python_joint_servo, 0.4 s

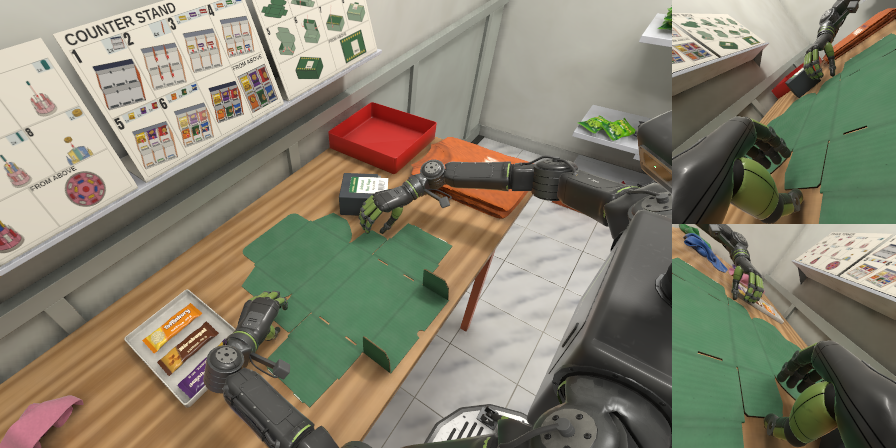R joints 57 43 -67 63 138 -45 -82, 604 -185 29, 23 44 -87, 40 77 49, 41, tips 16 19 125, 21 74 126, 4 74 126, -12 75 122, -28 77 109. L joints 45 28 -25 54 101 -68 -77, 613 190 28, 20 -46 -87, -36 79 -50, 39, tips 15 -20 124, 21 -74 125, 4 -74 125, -12 -75 122, -28 -77 109. Torso joints 378. Base. Camera 154 459 816, 49 -53 -70, -77 -64 -6
right.servo_j([1.002, 0.758, -1.178, 1.100, 2.406, -0.781, -1.439])
right.gripper.move(0.041)
right.move_thumb(0.016, 0.019, 0.125)
right.move_index(0.021, 0.074, 0.126)
right.move_middle(0.004, 0.074, 0.126)
right.move_ring(-0.012, 0.075, 0.122)
right.move_little(-0.028, 0.077, 0.109)
left.servo_j([0.791, 0.493, -0.437, 0.941, 1.761, -1.181, -1.341])
left.gripper.move(0.039)
left.move_thumb(0.015, -0.020, 0.124)
left.move_index(0.021, -0.074, 0.125)
left.move_middle(0.004, -0.074, 0.125)
left.move_ring(-0.012, -0.075, 0.122)
left.move_little(-0.028, -0.077, 0.109)
torso.move(0.378)
base.move(0.000, 0.000, 0.000)

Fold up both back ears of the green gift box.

right.servo_j([0.999, 0.743, -1.181, 1.109, 2.393, -0.760, -1.428])
right.move_thumb(0.015, 0.018, 0.124)
right.move_middle(0.004, 0.075, 0.125)
right.move_little(-0.027, 0.077, 0.109)
left.servo_j([0.787, 0.482, -0.441, 0.949, 1.752, -1.169, -1.333])
left.gripper.move(0.040)
left.move_thumb(0.015, -0.019, 0.124)
left.move_index(0.021, -0.074, 0.126)
